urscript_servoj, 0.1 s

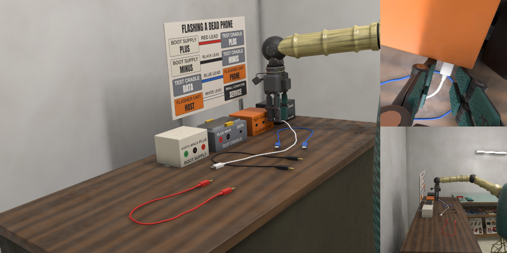R joints 110 59 67 82 -79 -86 15, 813 -516 54, -1 0 -100, 10 -100 0, 32. Torso joints 624. Base. Camera -106 685 400, 74 -63 -24, -67 -74 -8
servoj([1.9194, 1.0297, 1.1692, 1.4330, -1.3827, -1.5071, 0.2613])
rq_move(182)
set_torso([0.624])
set_base([0.000, 0.000, 0.0000])

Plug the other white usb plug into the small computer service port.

servoj([1.9229, 1.0346, 1.1838, 1.4364, -1.3855, -1.5242, 0.2627])
set_base([0.000, 0.000, 0.0001])
